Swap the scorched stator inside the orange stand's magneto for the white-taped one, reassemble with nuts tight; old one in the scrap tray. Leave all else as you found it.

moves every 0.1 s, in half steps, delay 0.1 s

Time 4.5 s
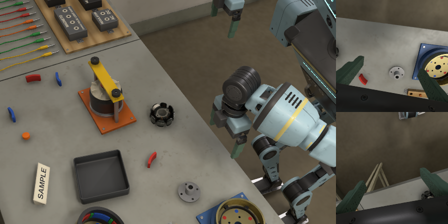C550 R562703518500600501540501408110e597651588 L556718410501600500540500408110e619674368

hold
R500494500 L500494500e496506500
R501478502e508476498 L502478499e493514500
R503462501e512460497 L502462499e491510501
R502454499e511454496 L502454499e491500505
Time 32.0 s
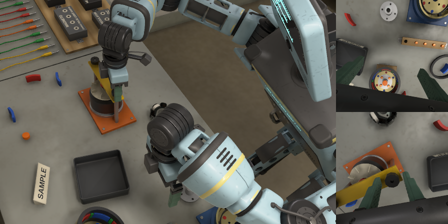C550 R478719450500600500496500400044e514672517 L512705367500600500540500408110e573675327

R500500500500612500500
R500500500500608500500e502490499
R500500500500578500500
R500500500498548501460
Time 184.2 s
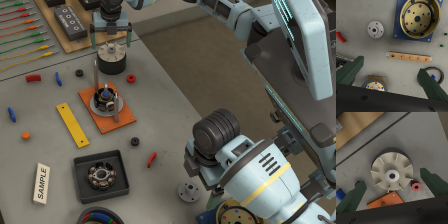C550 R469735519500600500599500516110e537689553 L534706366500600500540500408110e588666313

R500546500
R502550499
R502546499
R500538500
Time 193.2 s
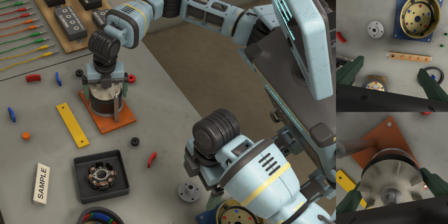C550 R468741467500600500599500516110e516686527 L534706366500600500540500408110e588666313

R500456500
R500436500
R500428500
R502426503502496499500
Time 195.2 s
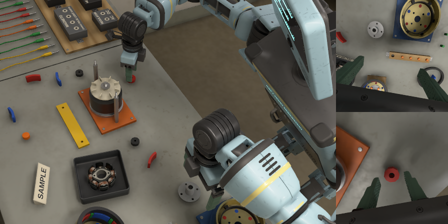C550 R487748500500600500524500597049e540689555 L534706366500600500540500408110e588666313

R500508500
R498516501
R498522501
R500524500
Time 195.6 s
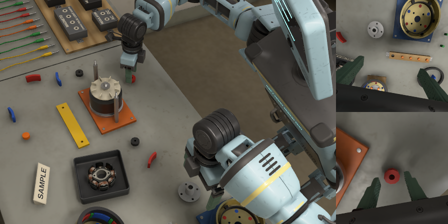C550 R487752500500600500524500597049e539689555 L534706366500600500540500408110e588666313

R502520499
R500514500500500500467
hold
R500502500
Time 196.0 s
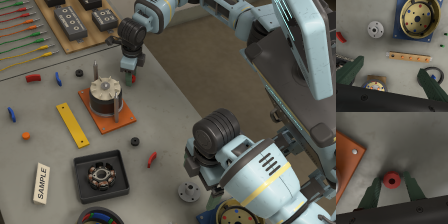C550 R487754500500600500524500597032e539690555 L534706366500600500540500408110e588666313

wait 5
R500502500
hold
hold
R500488500500496500500
R499470498500488500500
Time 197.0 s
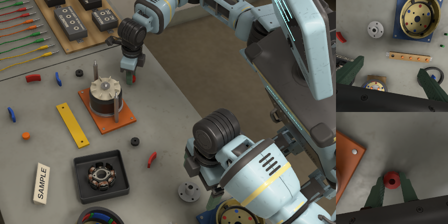C550 R487754500500600500524500597030e539690555 L534706366500600500540500408110e588666313

R494440494498476501500
R490414483500464500500
R480402466502456499500
R470402450502452499500e453470460
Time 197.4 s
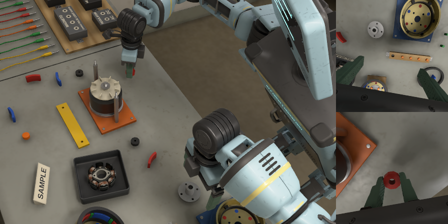C550 R485737496500600500498500600030e536687553 L534705366500600500540500408110e588666313

R461408435500448500500e441466444
R456420422500448500500e439466429
R451440413500450500500e437468417
R449458410500452500500
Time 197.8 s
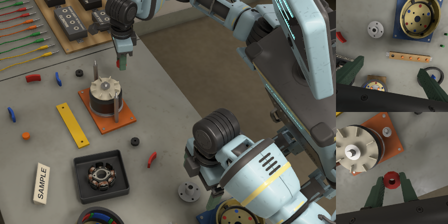C550 R476719480500600500460500592030e523680537 L534706366500600500540500408110e588666313

R458490425501458502500
R469516444499466503500
R481532472498480501500
R493532492500492500500
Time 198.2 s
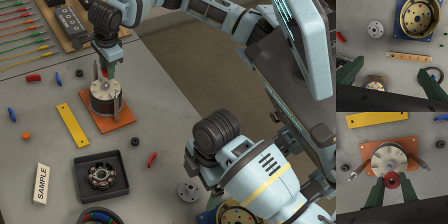C550 R468721467500600500439500579030e516679526 L534706366500600500540500408110e588666313

R500520500500498500500
R501506502
hold
hold
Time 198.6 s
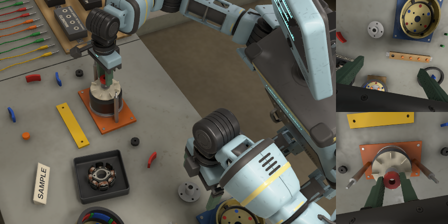C550 R468723468500600500438500578030e516680526 L534706366500600500540500408110e588666313

hold
R502500499
hold
R499504498
R499508498
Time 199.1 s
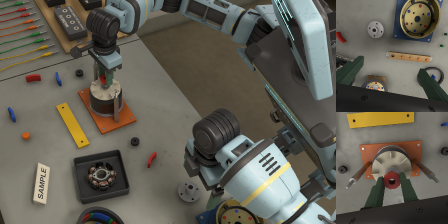C550 R468724467500600500438500578030e516681526 L534706366500600500540500408110e588666313

R500510500
R500510500
R500510500
R500510500
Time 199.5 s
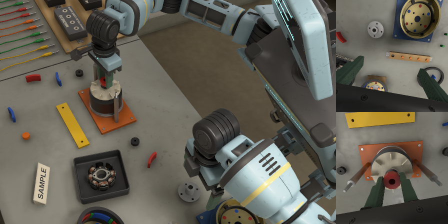C550 R468726467500600500438500578030e516681526 L534706366500600500540500408110e588666313

R500510500
R500514500
R500500500
hold
hold
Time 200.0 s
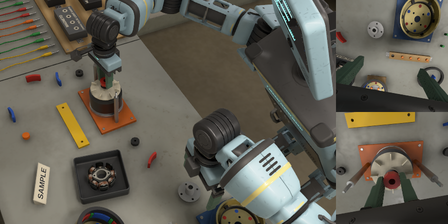C550 R468726467500600500438500578030e516682526 L534706366500600500540500408110e588666313

hold
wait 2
R502500499500546500500
R502500499500594500500
R500500500498612501500e502496503
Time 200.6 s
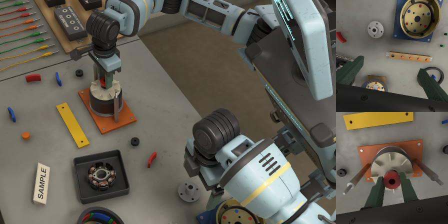C550 R468726467500600500468500595030e516682526 L534706366500600500540500408110e588666313

R500500500498612501500
R500500500498614501500
R500500500499614503500e501498502 Le502500499
R500500500499614503500
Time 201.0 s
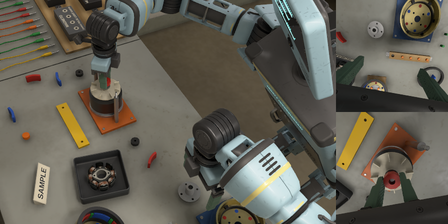C550 R468726467500600500541500591030e516681526 L534706366500600500540500408110e588665313

R500500500499614503500
R500500500499614503500e501496502
R500500500499614503500
R500500500499614503500
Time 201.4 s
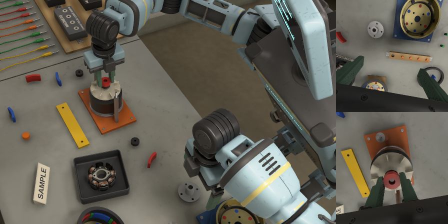C550 R468726467501600500596499529030e516681526 L534705366500600500540500408110e588665313

R500500500501614502500e501496502
R500500500501612502500
R500500500499614503500
R500500500502612503500e501494502 Le500502500
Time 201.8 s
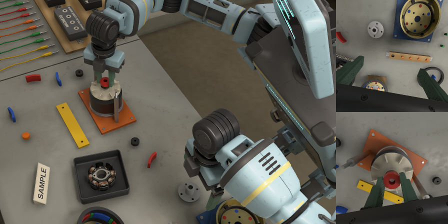C550 R468726467501600499585499447030e516681526 L534706366500600500540500408110e588665313

R500500500502612503500
R500500500502612503500
R500500500501612502500e501494502 Le502500499
R500500500501614502500
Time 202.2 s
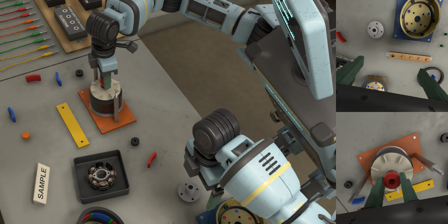C550 R468726467501600499506499400030e516680526 L534706366500600500540500408110e588665313

R500500500502614503500
R500500500502614503500e502496499
R500500500501614502500
R500500500501614502500
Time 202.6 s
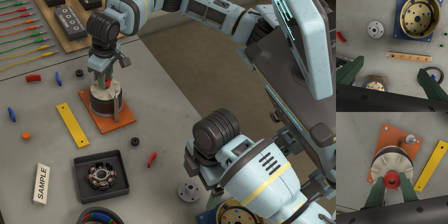C550 R468726467500600499437500422030e516679526 L534706366500600500540500408110e588665313

R500500500501614502500e502492499
R500500500501614502500
R500500500501608502500
R500500500501580502500
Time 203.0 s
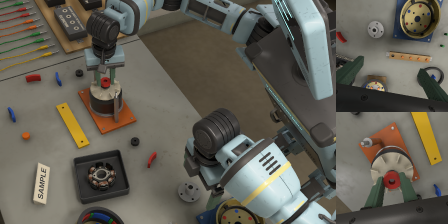C550 R468726467500600500400500506030e516679526 L534706366500600500540500408110e588665313

R500500500500546500519
R500500500500522500500
hold
hold
